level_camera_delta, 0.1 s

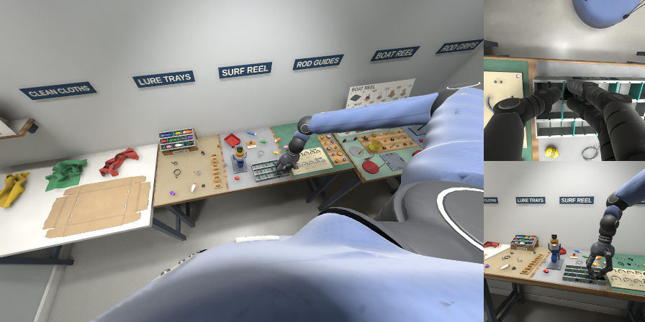R 256 880 514, -8 100 -3, -98 -9 -19, 8, tips 0 -16 176, 15 14 178, -15 15 178. Head -15 56. Camera 936, 0 83 55, 100 0 0

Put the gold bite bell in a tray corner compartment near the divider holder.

R500476501500500500504t500499500i500503500m500502500 E500500
